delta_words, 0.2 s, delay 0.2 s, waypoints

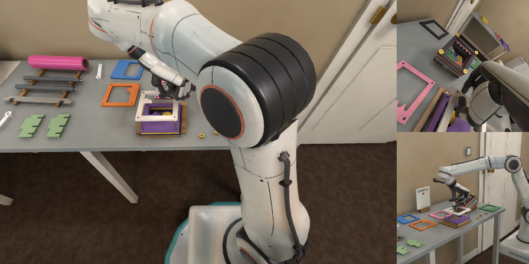R -74 465 472, -1 100 -8, 100 1 1, 1, tips 24 51 155, 26 82 156, 9 64 89, -15 60 80, -31 59 73. Base. Head 0 54. Camera 1329, 0 81 58, 100 0 0

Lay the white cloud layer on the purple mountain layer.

R down 10 tipaway 0 close 1t502510495i502489495m500499500r500500500l501500501 B500499500
